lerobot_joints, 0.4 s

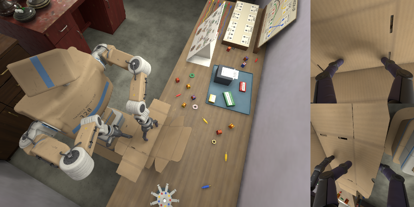R joints 113 3 -108 135 -67 -24 38, 314 -52 830, 37 25 -89, -93 1 -38, 56, tips 0 -34 146, 0 39 147. L joints 110 -6 -114 81 -64 8 77, 452 32 818, 22 -5 -97, 18 98 -1, 95, tips 0 56 146, 0 -56 147. Torso joints 391. Base. Camera 605 -187 1785, -20 39 -90, 91 41 -3
{"right_j1.pos": 113.3, "right_j2.pos": 3.0, "right_j3.pos": -107.7, "right_j4.pos": 135.2, "right_j5.pos": -67.2, "right_j6.pos": -23.6, "right_j7.pos": 38.0, "right_grip.pos": 45, "right_thumb_x.pos": 0.0, "right_thumb_y.pos": -34.1, "right_thumb_z.pos": 146.2, "right_index_x.pos": 0.0, "right_index_y.pos": 38.7, "right_index_z.pos": 146.9, "left_j1.pos": 110.3, "left_j2.pos": -5.5, "left_j3.pos": -114.0, "left_j4.pos": 80.9, "left_j5.pos": -63.6, "left_j6.pos": 8.0, "left_j7.pos": 77.5, "left_grip.pos": 75, "left_thumb_x.pos": 0.0, "left_thumb_y.pos": 55.9, "left_thumb_z.pos": 145.9, "left_index_x.pos": 0.0, "left_index_y.pos": -55.7, "left_index_z.pos": 147.0, "t1.pos": 391.5, "forward.pos": 0.0, "left.pos": 0.0, "turn_left.pos": 0.0}

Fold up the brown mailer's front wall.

{"right_j1.pos": 116.8, "right_j2.pos": 11.8, "right_j3.pos": -102.2, "right_j4.pos": 127.3, "right_j5.pos": -64.6, "right_j6.pos": -8.8, "right_j7.pos": 24.0, "right_grip.pos": 33, "right_thumb_x.pos": 0.0, "right_thumb_y.pos": -33.8, "right_thumb_z.pos": 145.9, "right_index_x.pos": 0.0, "right_index_y.pos": 29.6, "right_index_z.pos": 146.1, "left_j1.pos": 109.4, "left_j2.pos": -6.0, "left_j3.pos": -114.7, "left_j4.pos": 80.5, "left_j5.pos": -63.2, "left_j6.pos": 7.4, "left_j7.pos": 77.5, "left_grip.pos": 75, "left_thumb_x.pos": 0.0, "left_thumb_y.pos": 55.7, "left_thumb_z.pos": 146.3, "left_index_x.pos": 0.0, "left_index_y.pos": -55.8, "left_index_z.pos": 148.0, "t1.pos": 391.1, "forward.pos": 0.0, "left.pos": -0.2, "turn_left.pos": 0.0}
